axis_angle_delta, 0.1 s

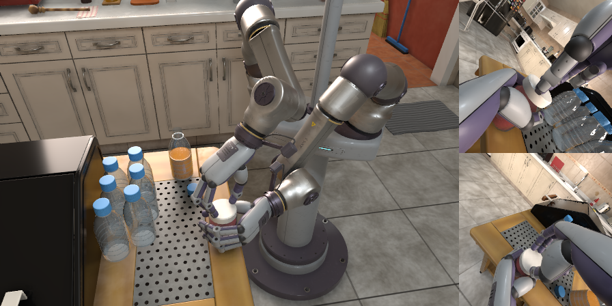R 643 -34 939, 1 1 -100, 80 -60 0, 37, tips 8 30 136, 25 81 137, 5 86 137, -11 27 71. L 657 -79 880, 32 -94 -11, -94 -33 5, 17, tips 16 -32 135, 24 -67 136, 5 -63 134, -14 -71 132. Camera 1101 207 1491, -70 -35 -62, -44 90 -1

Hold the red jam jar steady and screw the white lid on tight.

right position: -0.1 -0.3 -1.2; rotation: -0.02 0.05 -1.00 9.5; gripper: 2.1; thumb: 1.2 3.5 -1.3; index: -0.1 -1.5 -0.3; middle: 0.0 -1.7 -0.5; ring: 0.0 0.0 0.0
left position: 0.0 0.1 -0.3; rotation: -0.01 0.49 0.87 1.0; gripper: 0.2; thumb: 0.2 -2.1 -0.6; index: 0.0 1.2 -0.4; middle: 0.0 0.6 -0.4; ring: -0.1 0.3 -0.1
